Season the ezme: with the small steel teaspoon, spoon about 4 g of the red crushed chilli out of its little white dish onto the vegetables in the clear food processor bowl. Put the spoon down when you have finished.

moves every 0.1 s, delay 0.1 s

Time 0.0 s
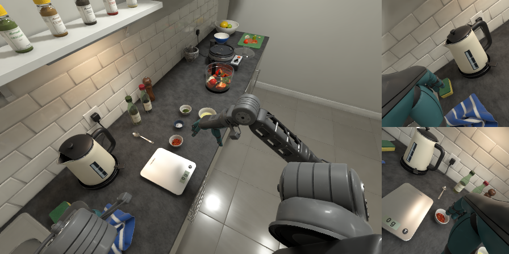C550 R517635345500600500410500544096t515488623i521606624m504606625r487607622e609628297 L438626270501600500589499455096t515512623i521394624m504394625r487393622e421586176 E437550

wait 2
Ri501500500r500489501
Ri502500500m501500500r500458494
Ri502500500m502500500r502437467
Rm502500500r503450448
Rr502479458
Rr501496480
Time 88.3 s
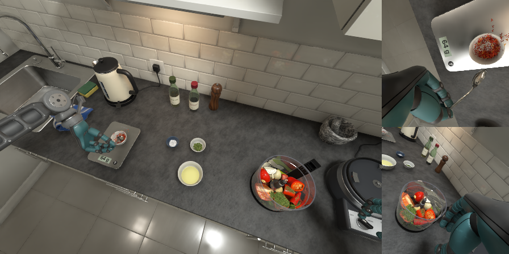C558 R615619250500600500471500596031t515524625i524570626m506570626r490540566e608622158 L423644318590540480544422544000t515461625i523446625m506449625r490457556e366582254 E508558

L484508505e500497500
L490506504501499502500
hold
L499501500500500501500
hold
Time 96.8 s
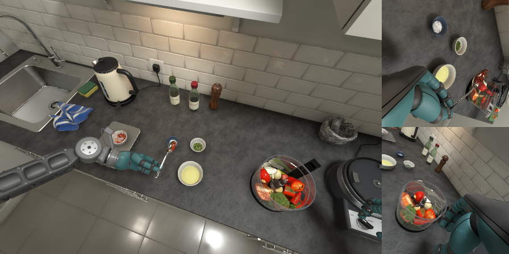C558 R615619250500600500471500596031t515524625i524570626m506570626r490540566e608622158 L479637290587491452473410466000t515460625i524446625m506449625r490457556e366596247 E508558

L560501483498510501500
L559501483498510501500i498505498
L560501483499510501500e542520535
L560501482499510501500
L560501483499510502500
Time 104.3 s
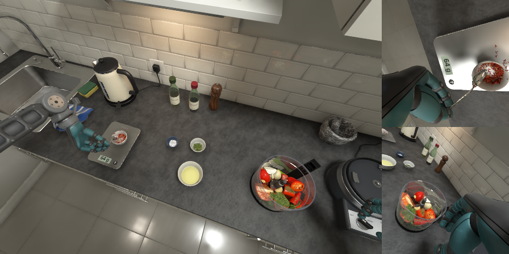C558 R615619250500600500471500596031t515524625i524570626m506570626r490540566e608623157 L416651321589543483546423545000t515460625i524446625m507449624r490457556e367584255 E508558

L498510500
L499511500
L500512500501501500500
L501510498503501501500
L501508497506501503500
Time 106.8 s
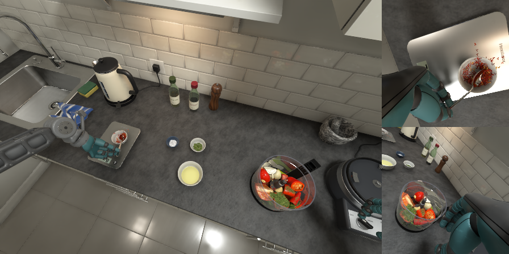C558 R615619250500600500471500596031t515524625i524570626m506570626r490540566e608623158 L422664320590544499544411508000t515460625i524446625m506448624r490457556e361582244 E508558

L499503500503493481500
L498504500502493481500
L498504500501493483500
L498503500502494486500
L499501499503496491500
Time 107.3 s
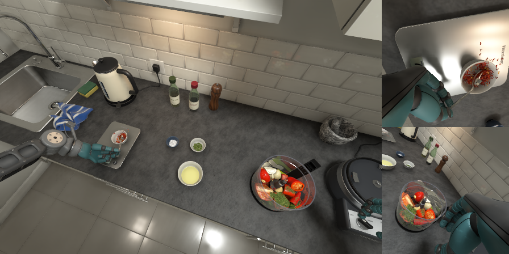C558 R615619250500600500471500596031t515524625i524570626m506570626r490540566e608623157 L422665321598516511515402509000t515460625i524446625m506448624r490457556e360584241 E508558

L498500498503497495500
L498499497504499497500
L498498496506499498500
L498496496508499499500
L497495496510499499500
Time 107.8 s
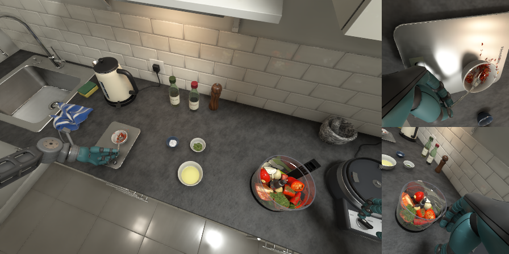C558 R615619250500600500471500596031t515524625i524570626m506570626r490540566e608623157 L421664320598504517504400501000t515460625i524446625m506448624r490457556e359584237 E508558

L497493496511500500500
L497493496512500500500
L497493497513501501500
L496494498513503501500
L492493500514508501500
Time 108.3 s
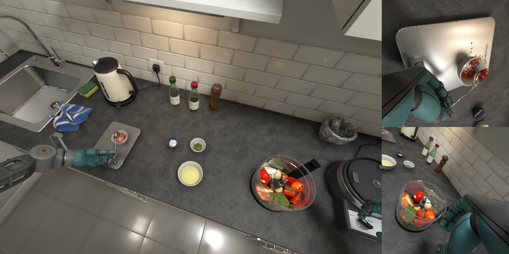C558 R615619250500600500471500596031t515524625i524570626m506570626r490540566e608623157 L419661318599501517505402480000t515460625i524446625m506448624r490457556e357580233 E508558

L488494501515512501500
L487494503515513501500
L489494503515513500500
L491494504516511500500
L493494503515508499500
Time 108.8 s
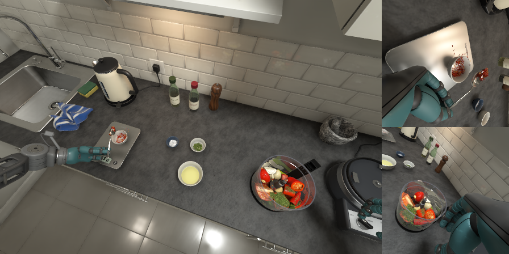C558 R615619250500600500471500596031t515524625i524570626m506570626r490540566e608623157 L414657318600500496498411454000t515460625i524446625m506448624r490457556e358582235 E508558

L495492503513506499500
L496489503510506499500e500506497
L496486502504505499500
L496483500499505500500
L495479500494504501500
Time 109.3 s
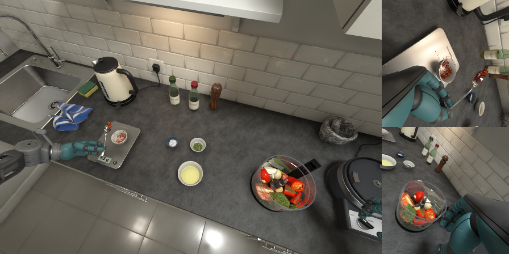C558 R615619250500600500471500596031t515524625i524570626m506570626r490540566e608622158 L411652319599500485491420440000t515460625i524446625m506448624r490457556e358583234 E508558

L496479499491503501500
L498486499493502501500
hold
hold
hold
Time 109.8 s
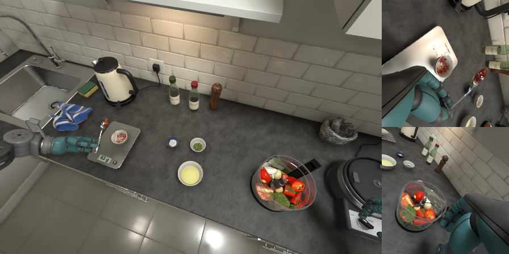C558 R615619250500600500471500596031t515524625i524570626m506570626r490540566e608622158 L410645318598500481490415449000t515460625i524446625m506448624r490457556e357580234 E508558

hold
hold
hold
L505499498
L512498495500501499500
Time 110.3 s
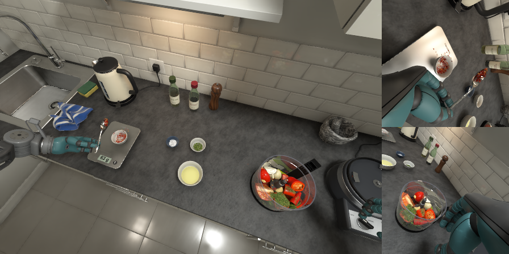C558 R615619250500600500471500596031t515524625i524570626m506570626r490540566e608622158 L410645318598500481490415448000t515460625i524446625m506448624r490457556e357580234 E508558

L522497491499503499500
L531495488498504499500
L541494484497505499500
L549493481497505498500
L554492479496506498500
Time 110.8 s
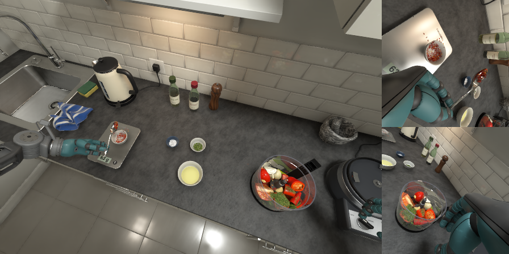C558 R615619250500600500471500596031t515524625i524570626m506570626r490540566e608622158 L425642312597497475485413452000t515460625i524446625m506448624r490457556e357579233 E508558

L556492478496506498500
L557492478497507498500
L558493479497507498500
L558494480497508499500
L558496480497508500500e511519519
